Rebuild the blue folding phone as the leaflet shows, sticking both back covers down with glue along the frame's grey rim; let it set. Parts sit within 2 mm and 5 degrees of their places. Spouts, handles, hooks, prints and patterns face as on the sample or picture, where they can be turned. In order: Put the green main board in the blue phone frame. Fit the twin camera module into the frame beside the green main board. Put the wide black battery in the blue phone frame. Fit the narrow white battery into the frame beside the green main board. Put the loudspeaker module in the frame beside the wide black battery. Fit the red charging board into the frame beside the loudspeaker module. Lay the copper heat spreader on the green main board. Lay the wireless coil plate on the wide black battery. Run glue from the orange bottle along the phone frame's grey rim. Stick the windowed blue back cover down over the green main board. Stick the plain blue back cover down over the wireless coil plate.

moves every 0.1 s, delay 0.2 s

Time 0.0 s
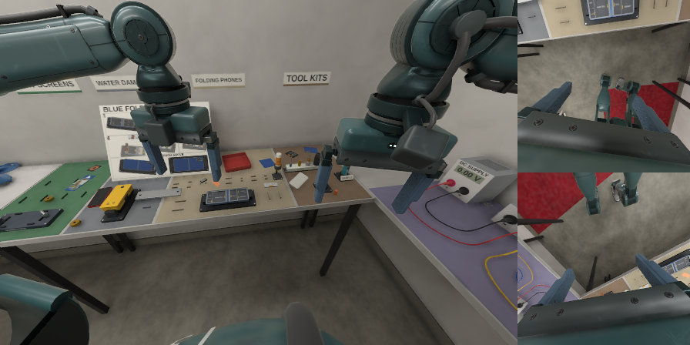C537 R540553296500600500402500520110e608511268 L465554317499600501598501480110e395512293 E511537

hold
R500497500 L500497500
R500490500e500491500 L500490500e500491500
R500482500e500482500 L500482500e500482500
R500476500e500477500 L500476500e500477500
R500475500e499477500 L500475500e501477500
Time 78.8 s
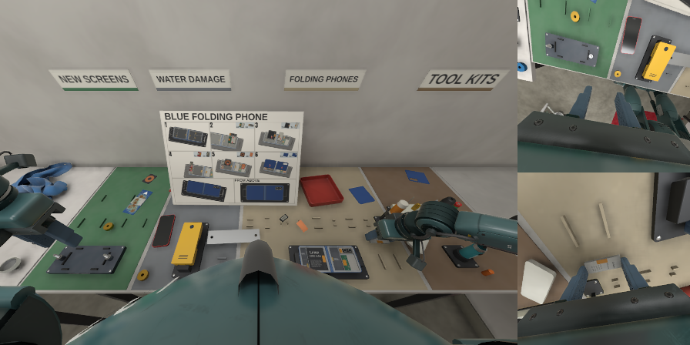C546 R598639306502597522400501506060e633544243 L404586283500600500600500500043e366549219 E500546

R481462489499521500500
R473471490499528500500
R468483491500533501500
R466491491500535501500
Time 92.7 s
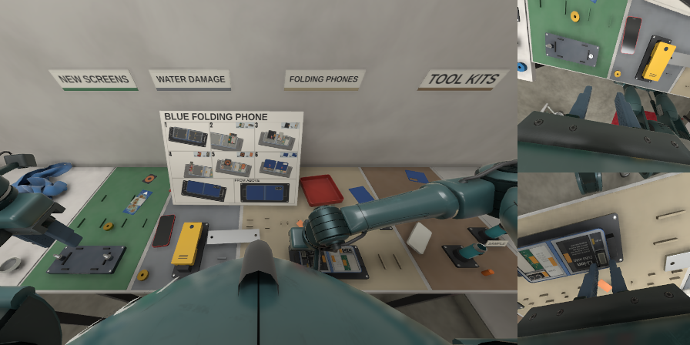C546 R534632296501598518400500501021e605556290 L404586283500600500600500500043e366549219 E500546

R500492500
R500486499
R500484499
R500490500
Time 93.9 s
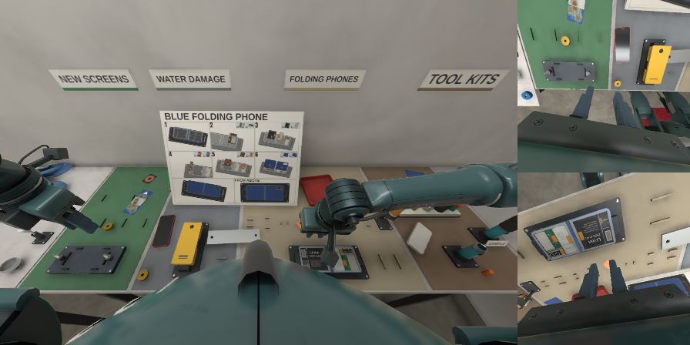C546 R542616301501599516400500507021e612547286 L404592295502600504596499474037e365545226 E500546

R554471496495512501500 L503526559507536496500
R554471492496511501500 L503527559507536495500e509483548
R554470488496511501500 L503526557505536495500e514486554
R553470485495512501500 L502524556505535495500
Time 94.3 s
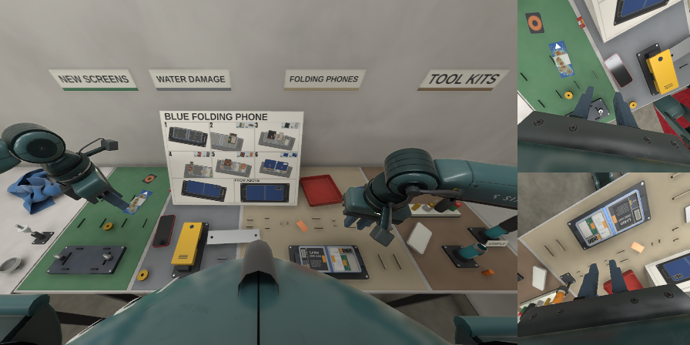C546 R565603300501600509403499524021e628540263 L406603320511599509570499429037e366537245 E500546

R551472481496511501500 L503526556504535494500
R546475477496510501500 L502526556504535493500
R535481475497507500500 L503525549503531493500
R524488476497505500500 L504524541502526494500
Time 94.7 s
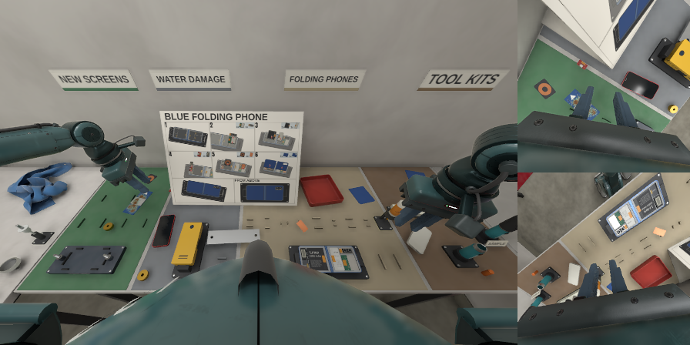C546 R586591292500600503408498539021e634539236 L407614344523597505525499403037e374534269 E500546

R513494483498503500500 L506524528501518496500
R505498493e498504493 L507523514501509499500
Re500503500 L505516505500503500500
hold
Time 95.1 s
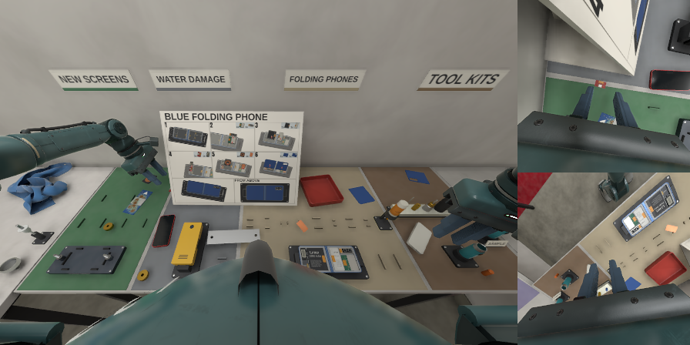C546 R595586283499600500411499546021e633541220 L410625358531595497492500400037e389545288 E500546

R500500500
hold
hold
L502508500501500500500
L506519500
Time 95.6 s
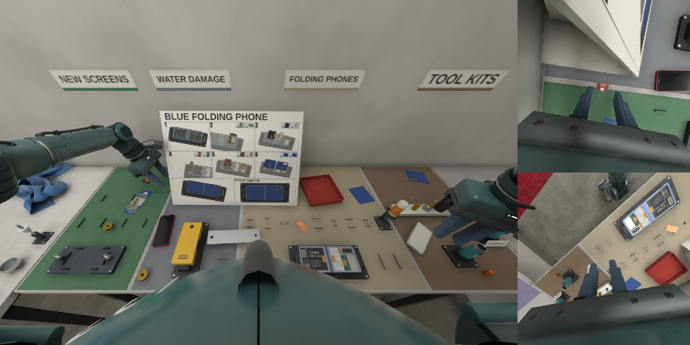C546 R595586283499600500411499545021e633541220 L411628359531595497490500400037e391547291 E500546

L508524499e507510504
L507522500e508508503
L504514500
hold
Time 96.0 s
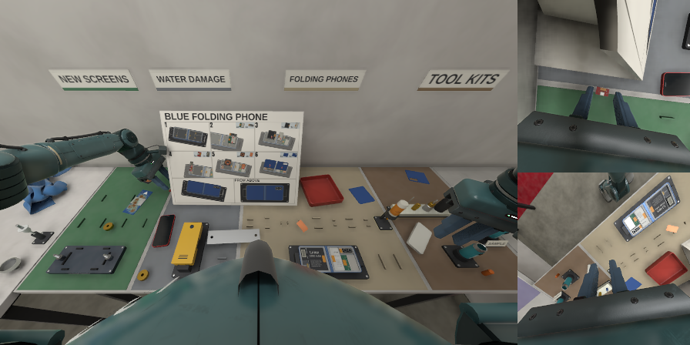C546 R595586283499600500411499546021e633541220 L413634359531595497490500400037e393550291 E500546

hold
hold
hold
L502500500
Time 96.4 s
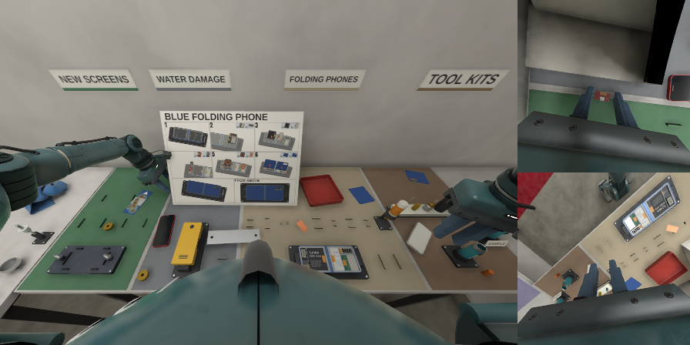C546 R595586283499600500411499545021e633541220 L414638359531595497490500400037e394552292 E500546

L504500501
L503501501
L501503500
L500504500
L500504500
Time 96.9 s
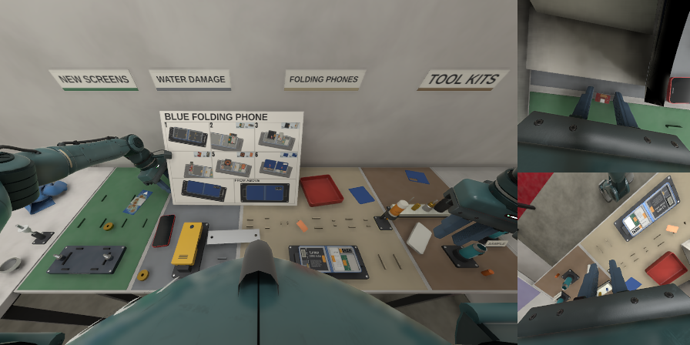C546 R595586283499600500411499545021e633541220 L415638359531595497490500400037e395552293 E500546

L500504500
L500504500
L500504500
L500504500
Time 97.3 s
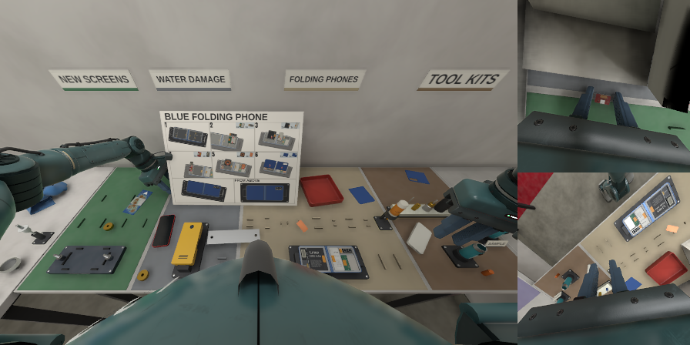C546 R595586283499600500411499546021e633541220 L415640359531595497490500400037e395554293 E500546

L500500500
hold
hold
hold
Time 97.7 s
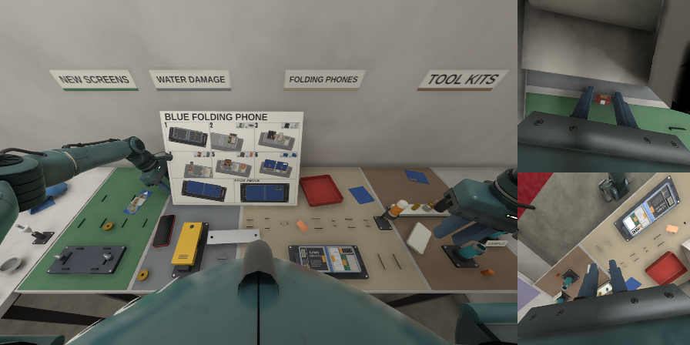C546 R595586283499600500411499545021e633541220 L415640359531595497490500400037e396554293 E500546

hold
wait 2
L500500500500500500482
hold
hold
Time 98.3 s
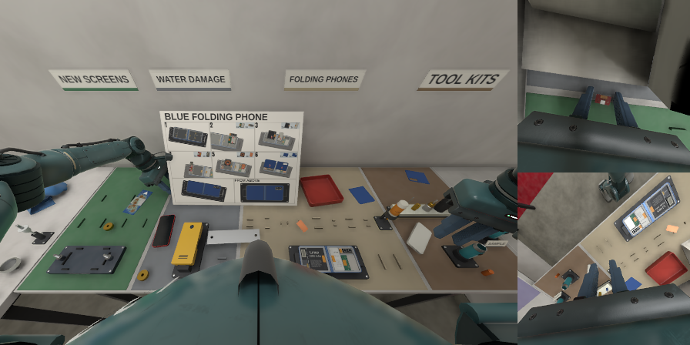C546 R595586283499600500411499546021e633541220 L415640359531595497490500400036e396554293 E500546

hold
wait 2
L496488499500500500490
L492475496
L492466483
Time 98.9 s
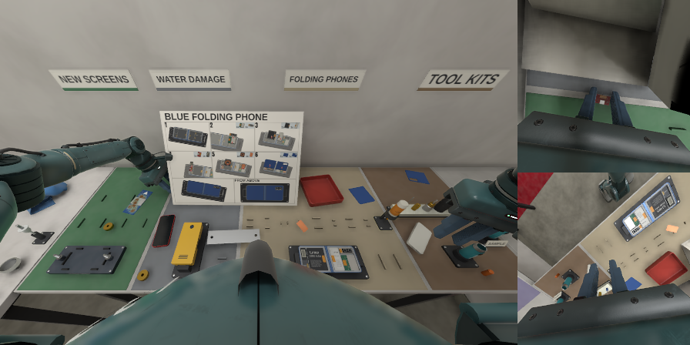C546 R595586283499600500411499545021e633541220 L415640359531595497490500400026e396554293 E500546

L495465467
L500473451e461472458
L507482442
L514486439500500500500
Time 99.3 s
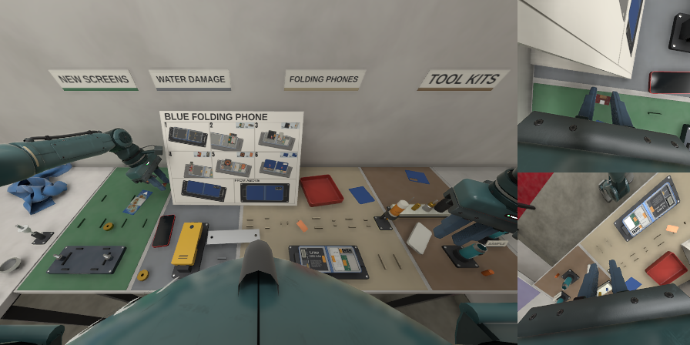C546 R595586283499600500411499546021e633541220 L412627352531595498490501400026e385545284 E500546

L519486441500500502500
L530486448499499504500
L541486457499498506500
L550487469499498508500e505491510
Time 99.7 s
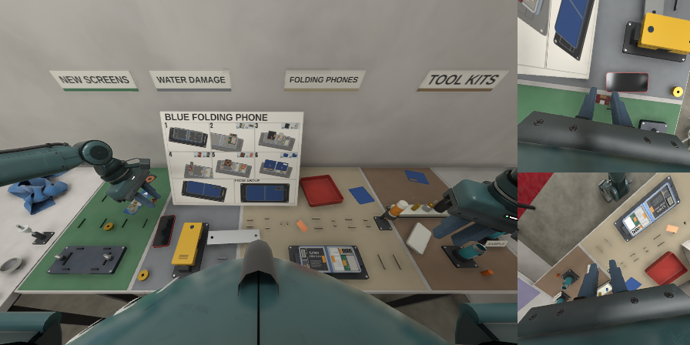C546 R595586283499600500411499545021e633541220 L417620327529596499491502400026e371539264 E500546

L555487477500498510500
L557487481500497510500
L557488481500497509500
L554488482499497509500
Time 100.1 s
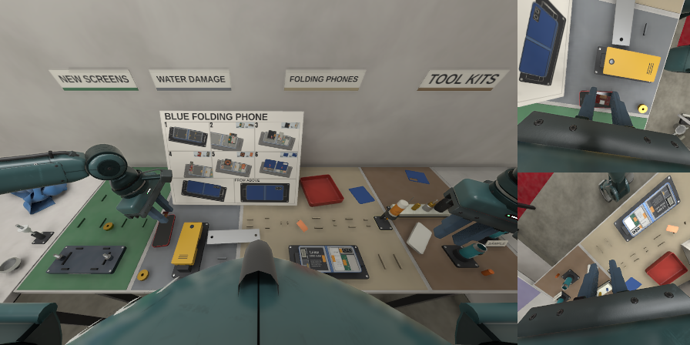C546 R595586283499600500411499546021e633541220 L436614312518598500494501400026e372535266 E500546

L549489483499497509500e544484550
L539491488500498506500
L526494492500499504500
L513498495
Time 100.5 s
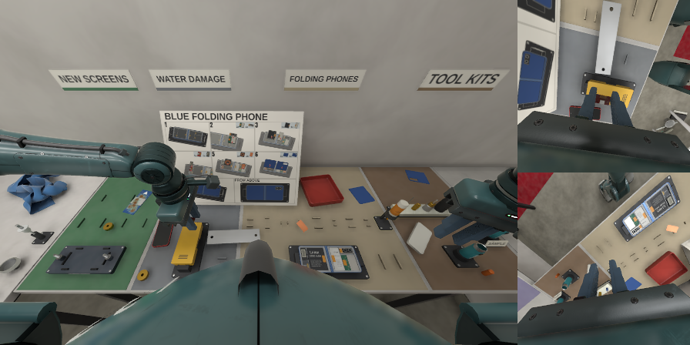C546 R595586283499600500411499546021e633541220 L459609304504600500498500400026e388529287 E500546

hold
hold
hold
hold
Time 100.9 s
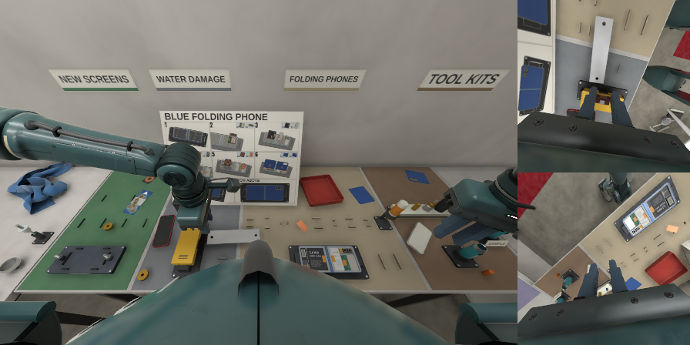C546 R595586283499600500411499545021e633541220 L467607302500600500498500400026e395527294 E500546

hold
B498497500
B496491500
B493484500
B490478500
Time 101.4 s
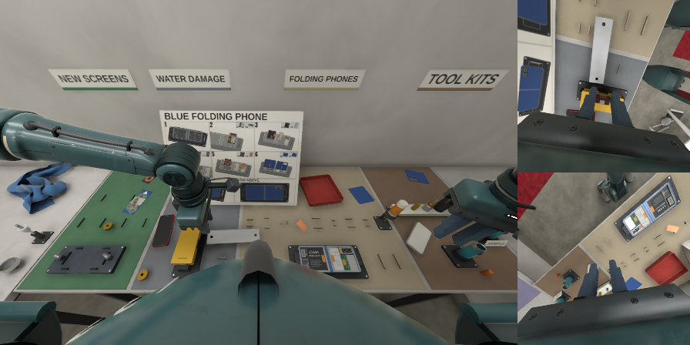C546 R595586283499600500411500546021e633541220 L467607302500600500498500400026e395527293 E500546

B487474500
B485470500
B484467500
B483465500
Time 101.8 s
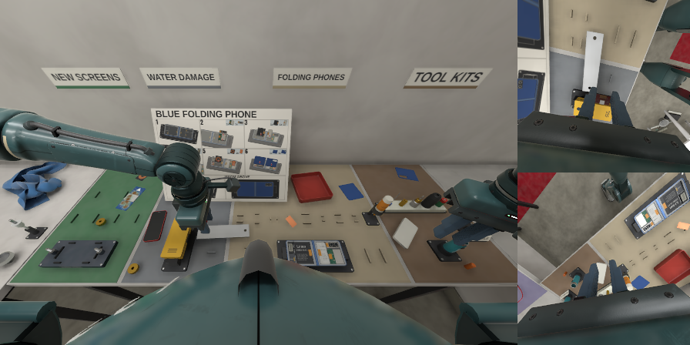C546 R595586283499600500411499546021e632541221 L467607302500600500498500400026e394527294 E500546

B483465500
B484466500
B485468500
B486471500
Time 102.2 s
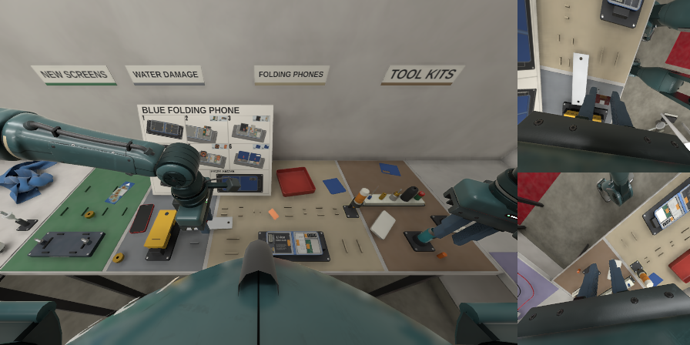C546 R595586283499600500411499545021e631541221 L466607302500600500498500400026e393527294 E500546

B488476500
B491481500
B494486500
B496493500
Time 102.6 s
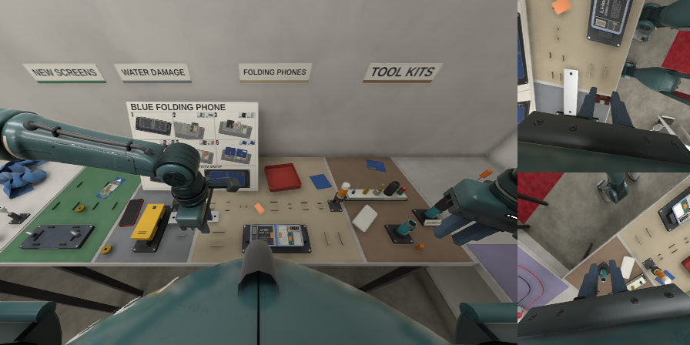C546 R595586284499600500411499545021e632541221 L466607302500600500498500400026e394527294 E500546

hold
hold
hold
hold
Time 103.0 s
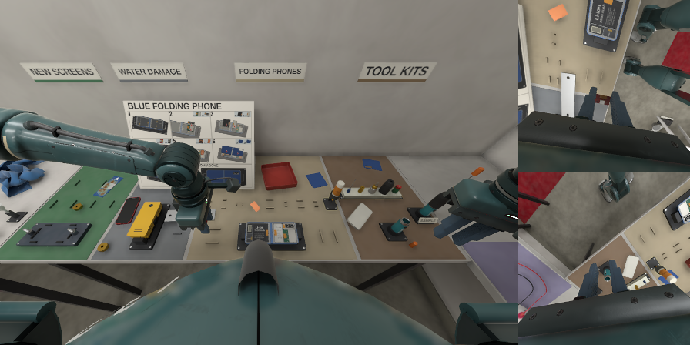C546 R595586283499600500411499545021e633541220 L467607302500600500498500400026e395527294 E500546

hold
hold
hold
L512507501500500496500
L525515502500500492500
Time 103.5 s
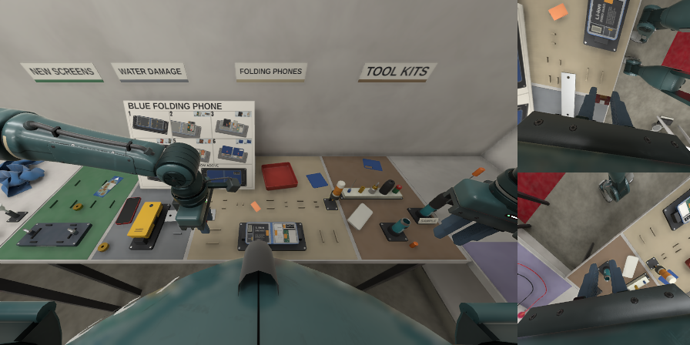C546 R595586283499600500411499546021e633541220 L467607302500600500498500400026e395527293 E500546

L538524504500500488500
L547530505500500485500
L549532505500500484500
L545531504501500486500e522529512
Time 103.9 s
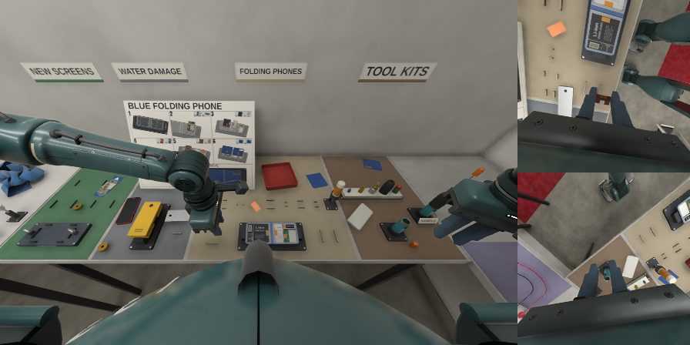C546 R595586283499600500411499546021e633541220 L476613303511599500498500400026e399533297 E500546

L532527503501500490500
L518521502500500495500
L508512502
hold
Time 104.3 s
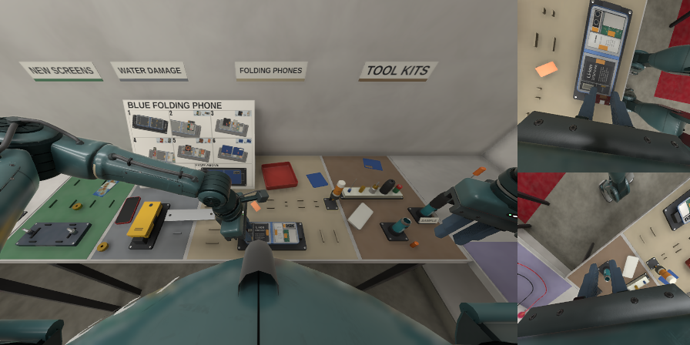C546 R595585283499600500411499545021e633541220 L494626304529596500498500400026e408544302 E500546

hold
hold
L499501499
L499503499
L500505498
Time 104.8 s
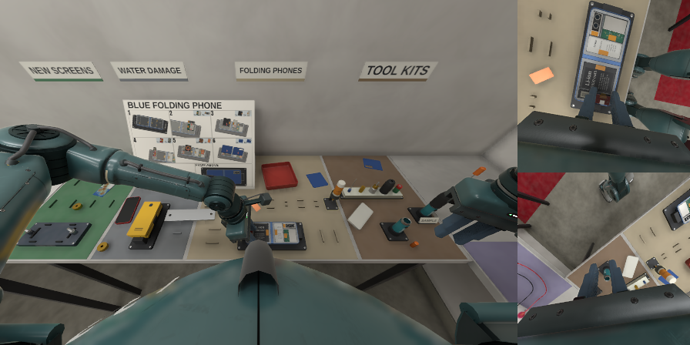C546 R595585283499600500411499546021e633541220 L496629304531595499498500400026e410547303 E500546

L500505499
L500504500
L500504500
L500504500
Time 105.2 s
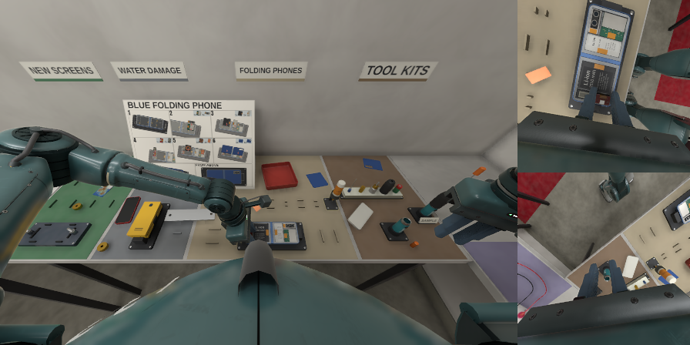C546 R595585283499600500411499545021e633541220 L496631304531595499498500400026e410548303 E500546

L500500500
hold
hold
hold
hold
